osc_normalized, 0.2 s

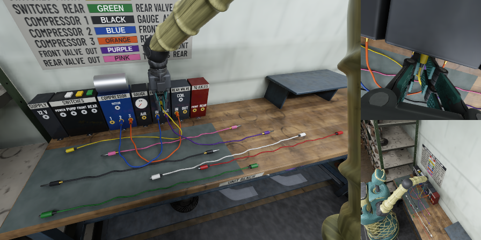R 704 40 138, 6 1 -100, 18 -98 0, 14. Head -4 39. Camera 135 -6 499, 78 -5 -62, -7 -100 0

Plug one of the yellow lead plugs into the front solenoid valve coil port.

[-0.009, -0.001, 0.000, -0.006, 0.010, 0.005, 0.57, 0.000, 0.000]
